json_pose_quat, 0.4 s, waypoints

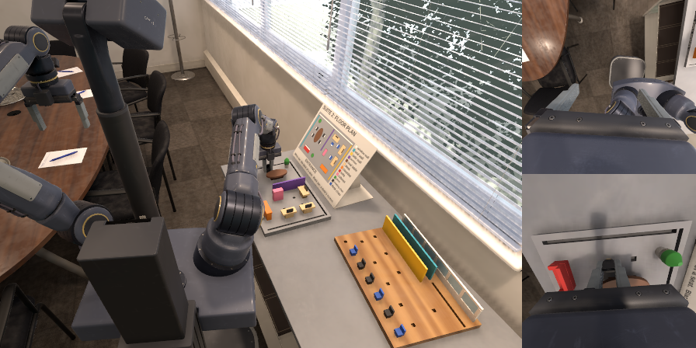R 628 -332 46, 0 0 -100, 24 -97 0, 20. L 277 271 513, 0 0 -100, 0 -100 0, 110. Base. Camera -568 -225 958, 79 -5 -62, -8 -100 -2
{"right": {"position": [0.628, -0.332, 0.046], "rotation": [0.000, 0.993, 0.122, 0.001], "gripper": 0.020}, "left": {"position": [0.277, 0.271, 0.513], "rotation": [0.000, -1.000, 0.000, 0.001], "gripper": 0.110}, "base": [0.000, 0.000, 0.000]}

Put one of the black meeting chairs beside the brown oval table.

{"right": {"position": [0.628, -0.332, 0.037], "rotation": [0.000, 0.993, 0.122, 0.000], "gripper": 0.034}}
